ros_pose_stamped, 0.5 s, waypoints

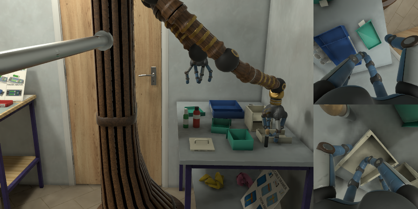R 746 -87 826, 0 0 -100, 11 99 0, 117, tips 0 -64 178, 6 0 179, 0 72 179, -6 0 179. L 414 425 1036, 0 0 -100, -94 -33 0, 150, tips 0 85 178, 8 0 181, 0 -85 179, -4 0 181. Base. Camera 44 -1639 1460, 4 96 -28, 100 -4 -1
right_pose: {position: {x: 0.7459, y: -0.0870, z: 0.8265}, orientation: {x: -0.054, y: -0.999, z: 0.001, w: 0.000}}
right_gripper: {position: 0.1166}
right_thumb: {thumb_x: 0.0000, thumb_y: -0.0644, thumb_z: 0.1782}
right_index: {index_x: 0.0061, index_y: 0.0000, index_z: 0.1790}
right_middle: {middle_x: 0.0000, middle_y: 0.0718, middle_z: 0.1786}
right_ring: {ring_x: -0.0061, ring_y: 0.0000, ring_z: 0.1790}
left_pose: {position: {x: 0.4141, y: 0.4248, z: 1.0361}, orientation: {x: 0.816, y: -0.578, z: 0.002, w: 0.000}}
left_gripper: {position: 0.1501}
left_thumb: {thumb_x: 0.0000, thumb_y: 0.0847, thumb_z: 0.1785}
left_index: {index_x: 0.0077, index_y: 0.0000, index_z: 0.1815}
left_middle: {middle_x: 0.0003, middle_y: -0.0850, middle_z: 0.1787}
left_ring: {ring_x: -0.0044, ring_y: 0.0000, ring_z: 0.1811}
base: {forward: 0.0000, left: 0.0000, turn_left: 0.000}

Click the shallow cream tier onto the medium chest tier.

right_pose: {position: {x: 0.7460, y: -0.0871, z: 0.8772}, orientation: {x: -0.099, y: -0.995, z: -0.001, w: 0.000}}
right_gripper: {position: 0.1020}
right_thumb: {thumb_x: 0.0000, thumb_y: -0.0269, thumb_z: 0.1664}
right_index: {index_x: -0.0418, index_y: 0.0000, index_z: 0.1365}
right_middle: {middle_x: 0.0000, middle_y: 0.0157, middle_z: 0.1606}
right_ring: {ring_x: 0.0417, ring_y: 0.0000, ring_z: 0.1365}
left_gripper: {position: 0.1497}
left_thumb: {thumb_x: 0.0000, thumb_y: 0.0855, thumb_z: 0.1784}
left_index: {index_x: -0.0443, index_y: 0.0000, index_z: 0.1348}
left_middle: {middle_x: 0.0003, middle_y: -0.0847, middle_z: 0.1787}
left_ring: {ring_x: 0.0465, ring_y: 0.0000, ring_z: 0.1354}
